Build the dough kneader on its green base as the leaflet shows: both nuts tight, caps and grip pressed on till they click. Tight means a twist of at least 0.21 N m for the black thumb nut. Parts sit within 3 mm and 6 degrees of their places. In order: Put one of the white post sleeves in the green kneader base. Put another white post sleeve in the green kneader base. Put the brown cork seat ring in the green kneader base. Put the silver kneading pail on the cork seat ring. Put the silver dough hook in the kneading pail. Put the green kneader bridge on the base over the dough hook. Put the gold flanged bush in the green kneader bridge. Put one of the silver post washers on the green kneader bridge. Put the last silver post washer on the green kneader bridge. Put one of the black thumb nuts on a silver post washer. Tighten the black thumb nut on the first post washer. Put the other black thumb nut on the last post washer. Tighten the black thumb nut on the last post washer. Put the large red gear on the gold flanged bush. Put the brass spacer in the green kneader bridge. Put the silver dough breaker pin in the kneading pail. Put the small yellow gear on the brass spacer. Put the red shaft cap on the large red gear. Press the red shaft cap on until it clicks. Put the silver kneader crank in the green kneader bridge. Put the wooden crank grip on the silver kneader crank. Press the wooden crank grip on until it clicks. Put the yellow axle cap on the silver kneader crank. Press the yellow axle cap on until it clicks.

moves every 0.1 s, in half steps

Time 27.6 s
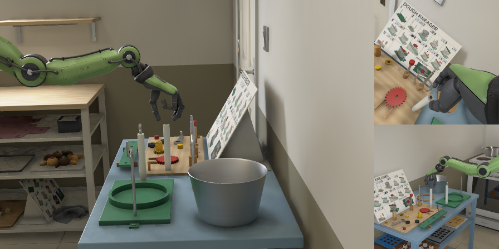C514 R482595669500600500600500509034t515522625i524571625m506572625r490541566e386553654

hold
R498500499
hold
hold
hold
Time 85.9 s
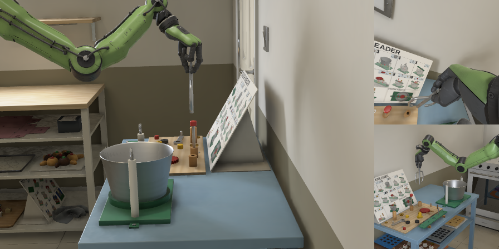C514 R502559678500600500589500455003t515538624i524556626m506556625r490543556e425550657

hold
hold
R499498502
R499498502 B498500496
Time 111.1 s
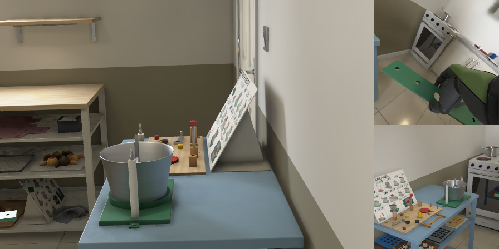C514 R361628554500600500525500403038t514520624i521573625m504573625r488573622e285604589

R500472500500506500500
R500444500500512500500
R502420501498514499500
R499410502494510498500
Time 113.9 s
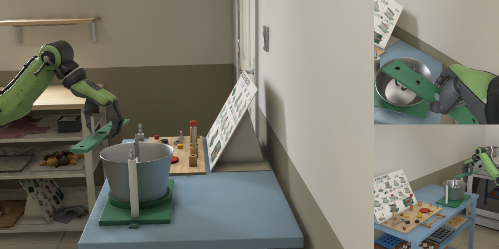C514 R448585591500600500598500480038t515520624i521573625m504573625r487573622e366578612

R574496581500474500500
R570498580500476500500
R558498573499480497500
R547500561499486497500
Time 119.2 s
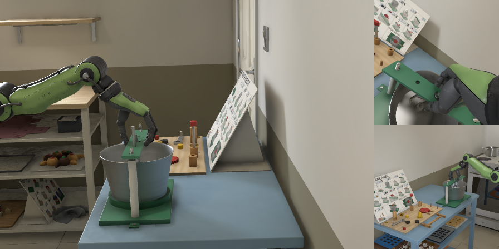C514 R465597610500600499600500501038t515520624i521573625m504573625r487573622e373571622

R499502502
hold
R498498499
hold
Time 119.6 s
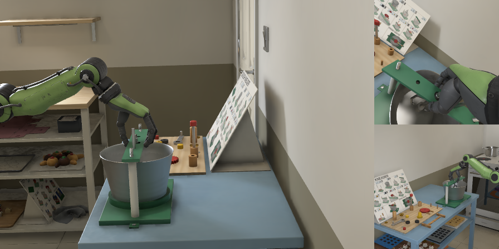C514 R464598610500600499600500501038t515520624i521573625m504573625r487573622e372571623

hold
R500498500
R500500500t501522495i500489498m500494499r500496499
Rt500508499i500496500m500498500r500499500
Rt500499500i500501500m500501500r500501500
Rt500498500i500502500m500502500r500502500
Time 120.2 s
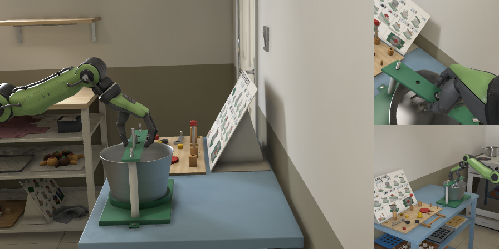C514 R464598610500600499600500501041t515518624i521574626m504574626r487574622e372571623

Rt500497500i500503500m500503500r500504500
Rt500497500i500504500m500504500r500505500
Rt500494500i500507500m500506500r500507500
Rt500496500i500505500
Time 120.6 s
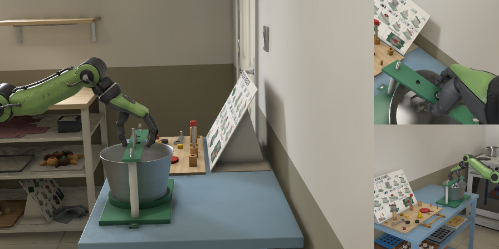C514 R464598610500600499600500501052t515513624i521580625m504580626r487580622e372571623

hold
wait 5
R500496500
R500480500
R500460500502502501500
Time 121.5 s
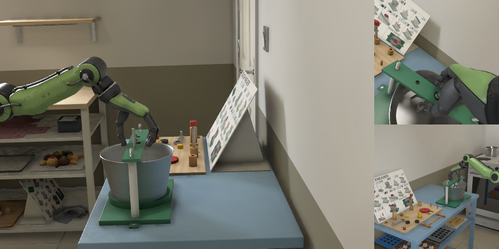C514 R464597610500600499600500501054t515512624i521581625m504581626r487582622e373571622

R499440502
R499430502501502498500
R500436500501502498500
R500452500
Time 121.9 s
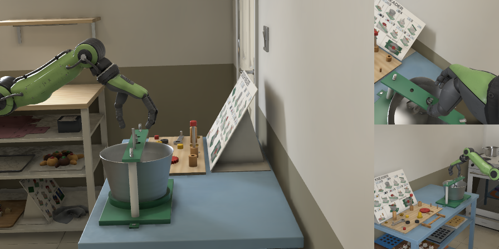C514 R464584610501600500600499499054t515512624i521581625m504581626r487582622e375565622

R500474500
hold
hold
hold
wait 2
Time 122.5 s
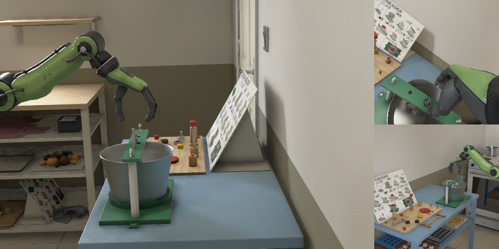C514 R464581610501600500600499499054t515512624i521581625m504581626r487582622e376563622

B502500505
B504500515
B507500528
R503502502 B510500539
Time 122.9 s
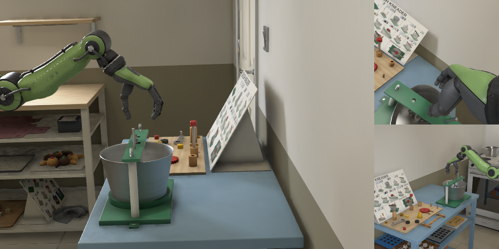C514 R469581618501600500600499504054t515512624i521581625m504581626r487582622e379564624

B514501549
R503500502 B516501558
R503500502 B518501565
B519501570
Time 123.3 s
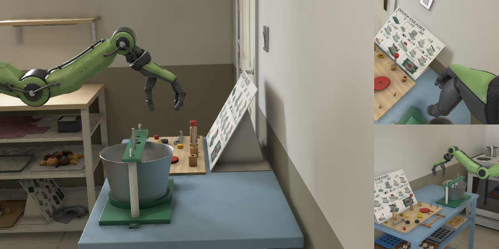C514 R484581647501600500598499521054t515512624i521581625m504581626r487582622e393563636

B521501576
B522502580
R501500503 B523502583
B522502582
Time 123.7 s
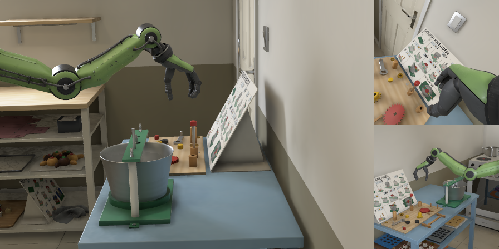C514 R495581688500600500590500544054t515512624i521581625m504581626r487582622e409563656

B522502579
B521502577
B520502572
B518501567
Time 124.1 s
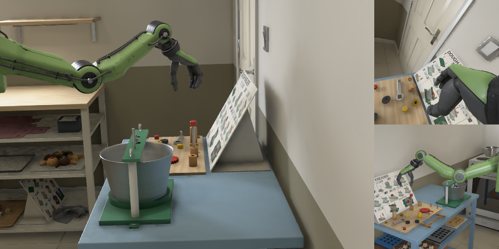C514 R496581729500600500578500562054t515512624i521581625m504581626r487582622e419563679

R498500499 B516501559
B514501550
R499498497 B511501541
B509501530
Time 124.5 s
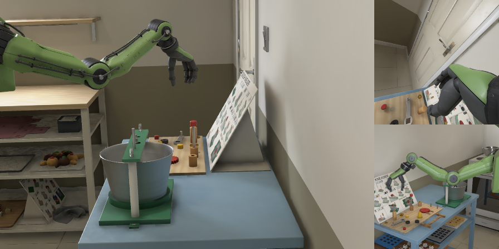C514 R492581754500600500569500573054t515512624i521581625m504581626r487582622e423563695

R499500497500500500500 B505501519
hold
R499498494
hold
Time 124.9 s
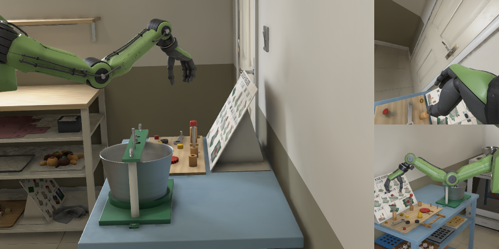C514 R491580757501600500567500574054t515512624i521581625m504581626r487582622e424563699

hold
R501502503
hold
hold
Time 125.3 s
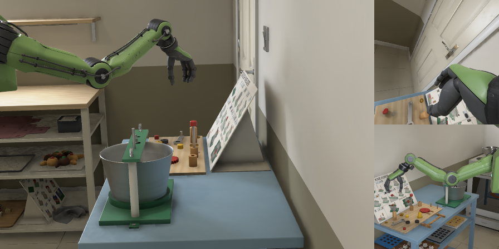C514 R492581757500600500567500574054t515512624i521581625m504581626r487582622e424563698

hold
Ri500501500 B500500500
Rt500495501i501507501m501504500r500494498
Rt500486501i501514501m501512501r501476488
Rt500480499i502521499m502520500r502460465
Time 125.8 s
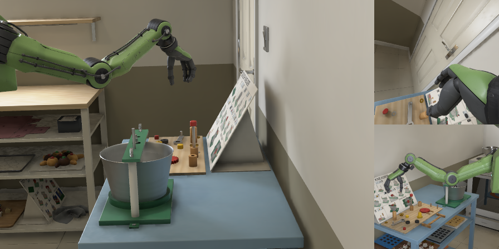C514 R491581757500600500567500574066t515506625i522588627m504586626r487573619e424563699

Rt500482498i502515499m502520500r503466451
Ri501510498m502514499
Rt500495499
Rm500502499r500499494
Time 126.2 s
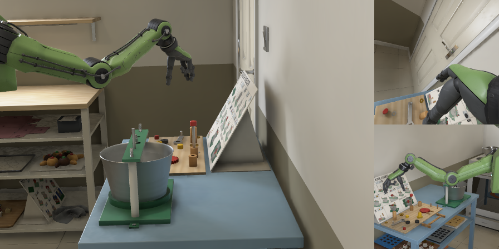C514 R491581757500600500567500574096t515488623i523605625m507606626r490539571e424563699

Rr500501495
R505504489500502500500t500508501i500491501m500492500
R513510468500508500500t500511501i500488501m500488500r500501498
R524520444500514500500t500512501i500487500m500488500
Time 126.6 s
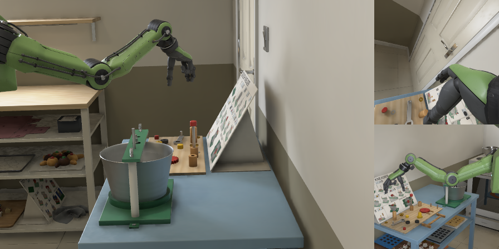C514 R493581754501600500569500572088t515495624i523597626m506599625r490540566e424565697

R531532425500520500500t500512500i501490500m500488500
R536544418500522500500t500512500i500489500m500488500
R535558420500522500500t500512500i500488500m500488500
R529572433500518500500t500512500i500489500m500488500
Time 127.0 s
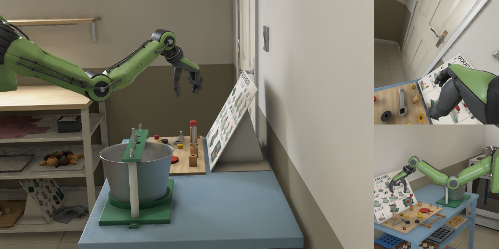C514 R499590739501600500579499562059t515509624i523583626m506584625r490540566e425574688

R523586446500516500500t501507500i500498500m500497500r500500499
R515596465500510500500t501500500i500498500m500498500r499500500
R510602480500506500500t501500500i500498500m500498500r499500500
R505600492t501511498i500491499m500492498r500500499
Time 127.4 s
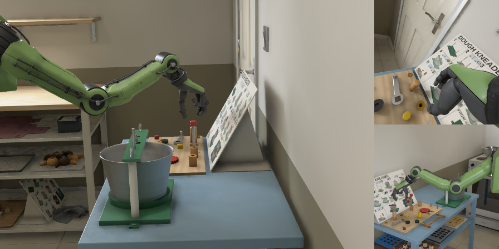C514 R503610731500600500584500555049t515514625i523578626m506579625r489540566e423583682

R502590497500502500500t500503500i500498500m500497500r501500500
R501572498t500508499i500497499m500496499
R501552498t499496501i500503500m500502501r500500501
R500532500
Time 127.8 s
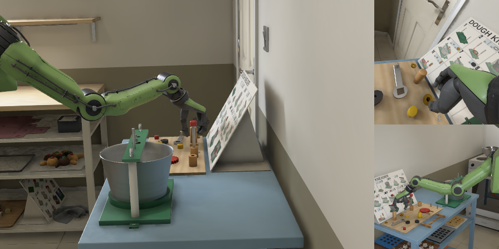C514 R503625730500600500584500554037t516522624i524573625m506574625r490540566e421586680

hold
R500502500
hold
hold
hold
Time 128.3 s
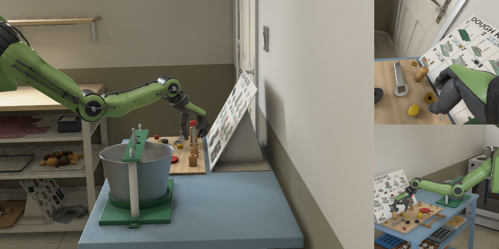C514 R503627730501600500584500554043t515518625i524576625m506576625r490540566e420586680

R500516500
R500532500
R501540498
R503532499500502500500
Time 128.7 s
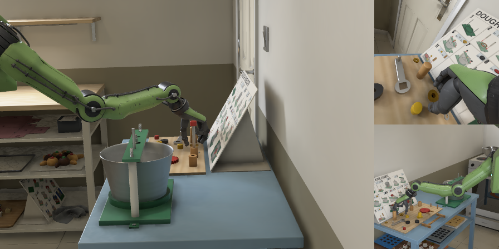C514 R503633730500600500584500554043t515518625i524576625m506576625r490540566e420587680

R500518500
R500506500
hold
hold
Rt500505500i500496500m500496500
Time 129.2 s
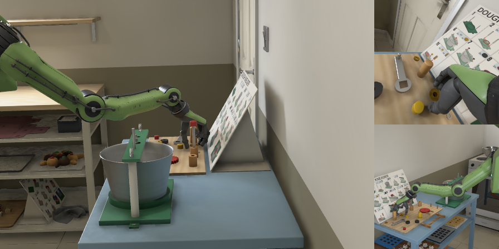C514 R503635730500600500585500553043t515518625i524576625m506576625r490540566e420587680

Rt500506500m500495500
Rt500506500i500496500m500495500
Rt500505500i500496500m500495500
Rt500505500i500496500m500495500
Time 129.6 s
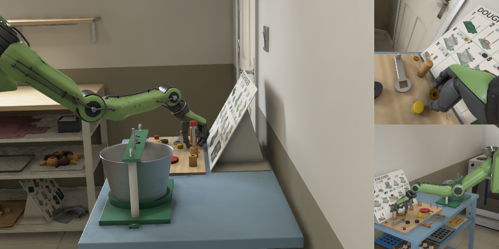C514 R504635730500600500585500553031t515524625i524571625m506570625r490540566e420587680

Rt500505500i500496500m500495500
Rt500505500i500496500m500495500
Rt500500499i500499500m500500499
Rt500505499m500498499r500500499
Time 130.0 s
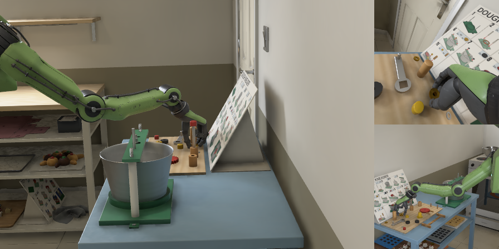C514 R504635730500600500585500553026t515526625i524568625m506566626r490540566e420587680

Rt500510497i500498499m500497498r500500497
Rt501513497i499495499m500495499
Rr500500497
Ri499494499m500494499r500500497
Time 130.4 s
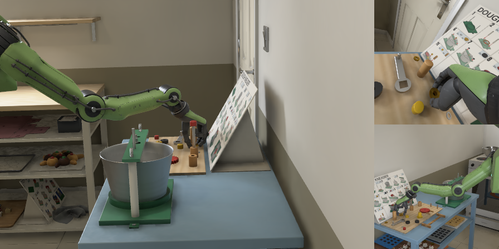C514 R504635730500600500585500553024t515529624i524568625m506567625r490540563e420587680

Rm500494498
Rr500500497
R499496502r500501497
R499478502
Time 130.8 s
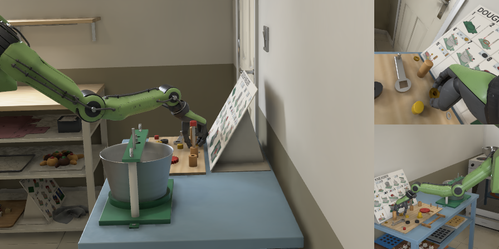C514 R503635730500600500585500553023t515529624i524568625m507566625r490540559e420587680

R497454498500498500500r500501497
R483434489
R462432478500498500500
R442450465r500501499
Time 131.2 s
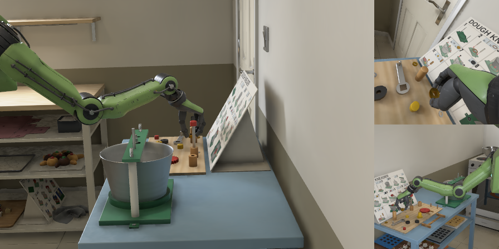C514 R500623728501600500584499554023t515529624i524568625m507566625r490541557e417590679

R430476458
R437494462
R453500473
R474502486
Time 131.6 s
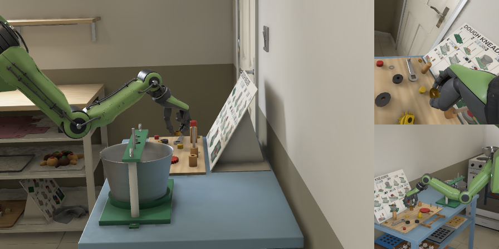C514 R488620720501600500584499554023t515529624i524568625m507566625r490542556e408599674

hold
hold
hold
B499500499
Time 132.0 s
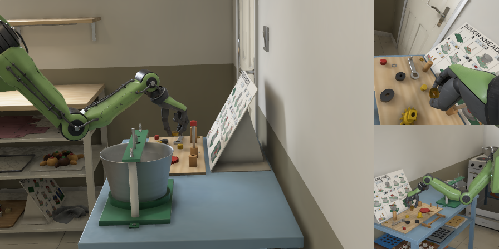C514 R486620720501600500584500554023t515529624i524568625m507566625r490542556e407600674

B492500490
B479500473
R496496495 B465501455
B454502442
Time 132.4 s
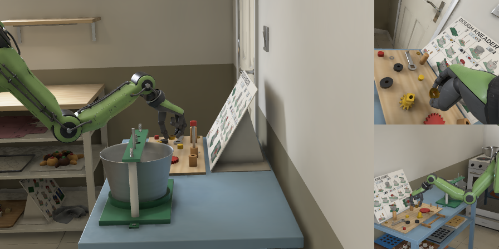C514 R483621706500600500588500548023t515529624i524568625m507566625r490542556e400600666

B449503436
R497498501 B451503438
B458502448
B469501463
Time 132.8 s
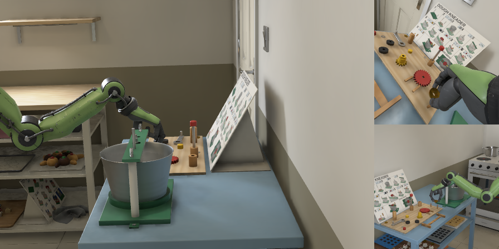C514 R465620671501600500595499532023t515529624i524568625m507566625r490542556e378600647

B484500481
hold
R507504504
R505504503
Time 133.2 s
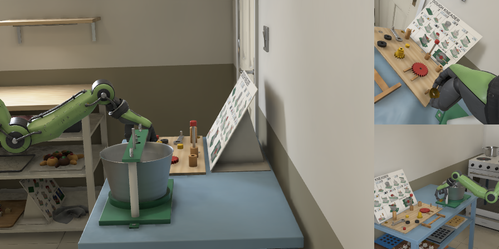C514 R461620666500600500596500529023t515529624i524568625m507566625r490542556e373600644

hold
hold
hold
hold
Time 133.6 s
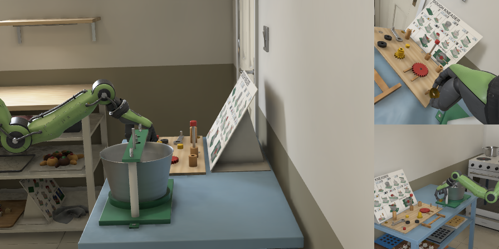C514 R461620666501600500596500529023t515529624i524568625m507566625r490542556e373600644

hold
hold
R498474499
R500448500
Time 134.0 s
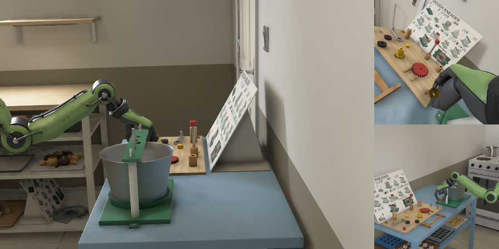C514 R461618666500600500596500529023t515529624i524568625m507566625r490542556e373599644

R502422501
R500408500
R501398491500502500500
R502398478500508500500
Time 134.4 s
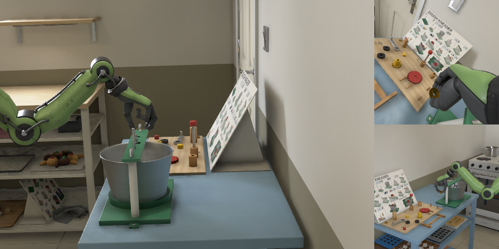C514 R462600665501600500596499529023t515529624i524568625m507566625r490542556e380594645

R506412454500516500500
R510426435500524500500
R512448418500530500500
R514470407499534502500
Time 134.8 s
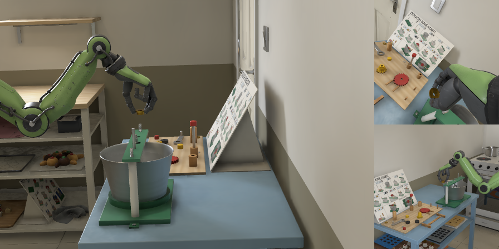C514 R463584653501600500599499513023t515529624i524568625m507566625r490542556e388587638

R512488403499536502500
R508494403500536500500
R502500404500536500500
R499500402500536500500
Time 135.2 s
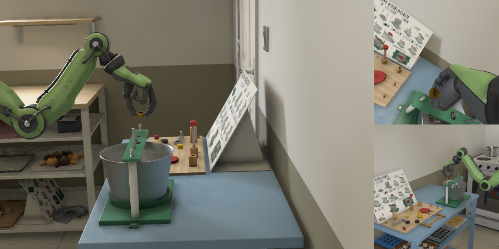C514 R465583633500600500599500487023t515529624i524568625m507566625r490542556e390585625

R496500402500536500500
R493500407500536500500
R490500415500532500500
R489502429498528499500
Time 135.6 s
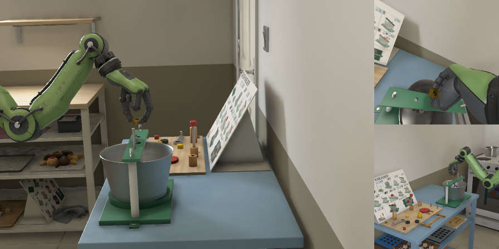C514 R464583614500600500593500462023t515529624i524568625m507566625r490542556e389585612

R493512455498518499500t501509498i499494498r500501500
R496520481
R498516496
hold
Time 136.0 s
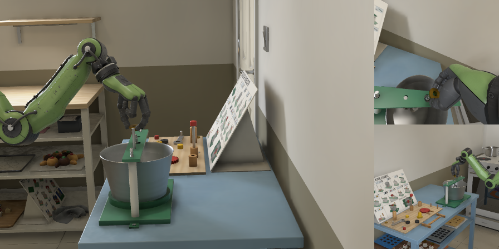C514 R463586608501600500589499455023t516528624i523567625m507566625r490543556e386586608

hold
hold
hold
R503508499
R504516498
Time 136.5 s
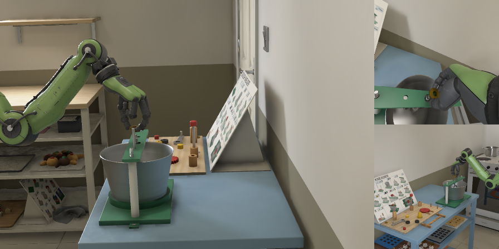C514 R463587608501600500589499455023t516528624i523567625m507566625r490543556e386586608

R503518499
R502514501
R502510501
R500510500
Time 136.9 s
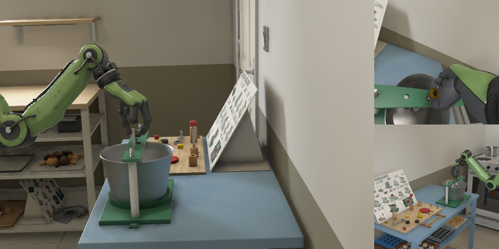C514 R464590608501600500589499455023t516528624i523567625m507566625r490543556e385587608

hold
hold
hold
R499510502
R499518502t500511497i500495499
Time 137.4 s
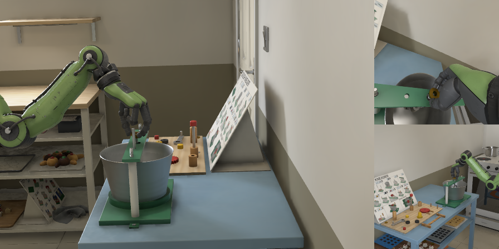C514 R464591608501600500589499455023t516528624i523567625m507566625r490543556e384588608

R500522500
R500518500
R500512500
hold
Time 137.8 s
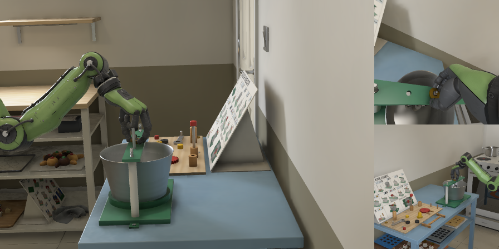C514 R464595608501600500589499455023t515528624i524567625m507566625r490543556e382590608

hold
Rt500506499i499497499m500498499
Rt500501500i500499500m500499500
Rt500498500i500501500m500501500
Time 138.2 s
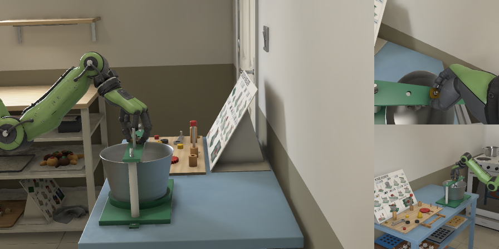C514 R464595608501600500589499455024t515528624i524568625m507566625r490543556e382590608

Rt500497500i500503500m500502500
Rt500496500i500504500m500504500
Rt500497500
Rt500497500i501500500
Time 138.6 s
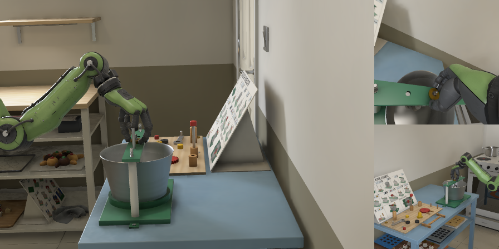C514 R464595608501600500589499455031t515524624i524572625m507570625r490543556e382590608

Rt500498500i500499500r500499503
Rm500501500
hold
R500494500m500501500
